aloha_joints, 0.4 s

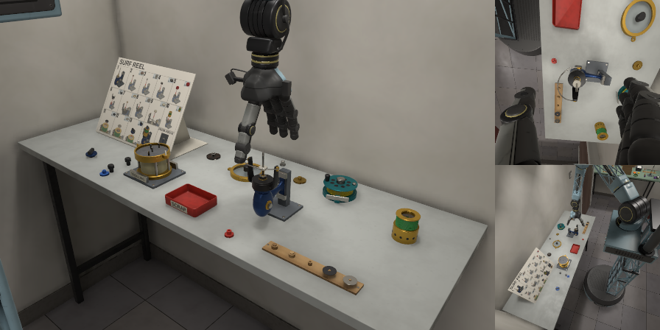R joints 36 57 7 116 -36 10 1, 532 -272 226, 0 0 -100, 100 5 0, 152, tips 0 -91 177, 30 91 178, 0 90 178, -30 91 178. Torso joints 873. Base. Camera -221 -830 619, 70 56 -44, 63 -78 0
[0.629, 0.989, 0.120, 2.021, -0.634, 0.170, 0.013, 1.00, 0.000, -0.091, 0.177, 0.030, 0.091, 0.178, 0.000, 0.090, 0.178, -0.030, 0.091, 0.178, 0.873, 0.000, 0.000, 0.000]

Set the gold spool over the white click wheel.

[0.668, 0.984, 0.153, 2.005, -0.674, 0.204, 0.029, 0.95, 0.000, -0.084, 0.176, 0.030, 0.081, 0.178, 0.000, 0.081, 0.178, -0.030, 0.081, 0.178, 0.874, 0.000, 0.000, 0.000]
